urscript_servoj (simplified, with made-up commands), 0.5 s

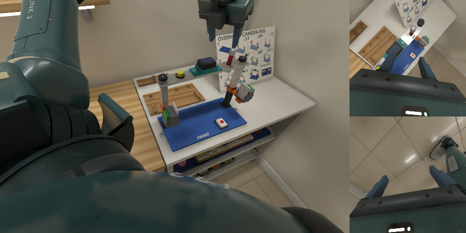R joints 17 39 -108 56 -158 16 -138, 137 -355 430, 0 -1 -100, -66 76 -1, 110. L joints 131 52 -108 109 -89 82 60, 500 248 1166, 49 7 -87, 10 -99 -2, 60. Torso joints 400. Base. Head 43 49. Camera 87 53 1325, 48 45 -75, 68 -73 0
right: servoj([0.3050, 0.6819, -1.8835, 0.9708, -2.7605, 0.2706, -2.4131])
right: rq_move(0)
left: servoj([2.2807, 0.9151, -1.8875, 1.8966, -1.5479, 1.4356, 1.0431])
left: rq_move(116)
set_torso([0.400])
set_base([0.000, 0.000, 0.0000])
set_head([0.7492, 0.8487])

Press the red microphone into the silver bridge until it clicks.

halt
